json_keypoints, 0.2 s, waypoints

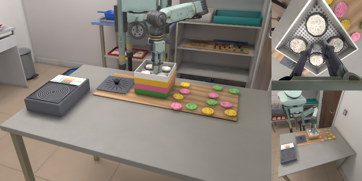R 552 139 130, 0 1 -100, 83 55 0, 30. Base. Camera 1719 247 656, -86 -16 -49, -17 99 -2
{"arm": {"points": [552.1, 138.1, 250.4, 531.2, 124.9, 130.4, 572.7, 152.5, 130.5]}, "base": [0.0, 0.0, 0.000]}

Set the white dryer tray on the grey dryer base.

{"arm": {"points": [551.9, 138.1, 250.6, 537.0, 128.7, 130.6, 566.9, 148.6, 130.7]}, "base": [-0.1, 0.2, 0.000]}
